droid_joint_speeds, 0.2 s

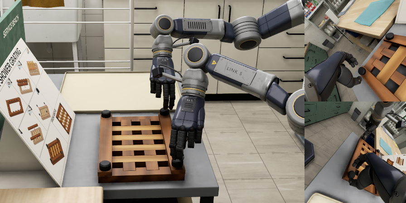R joints 23 63 -50 44 79 -87 -78, 599 -149 958, 0 0 -100, 3 100 0, 39, tips 15 20 124, 24 73 125, 7 74 125, -10 40 66, -21 39 60. L joints 5 57 -53 60 6 -109 100, 598 154 960, 0 0 -100, -34 -94 0, 39, tips 15 -20 124, 24 -74 125, 7 -73 125, -10 -40 66, -21 -39 59. Torso joints 656. Base. Camera 758 1162 1545, -8 -91 -41, -100 8 2

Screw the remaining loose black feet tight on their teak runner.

[-0.01, 0.01, 0.00, -0.04, 0.00, 0.01, -0.02, 0.59, 0.000, 0.000, 0.000, 0.000, 0.000, 0.000, 0.000, 0.000, 0.000, 0.000, 0.000, 0.000, 0.000, 0.000, 0.000, -0.01, 0.00, 0.00, -0.03, 0.00, 0.02, 0.00, 0.60, 0.000, 0.000, 0.000, 0.000, 0.000, 0.000, 0.000, 0.000, 0.000, 0.000, 0.000, 0.000, 0.000, 0.000, 0.000, 0.000, 0.000, 0.000, 0.00]
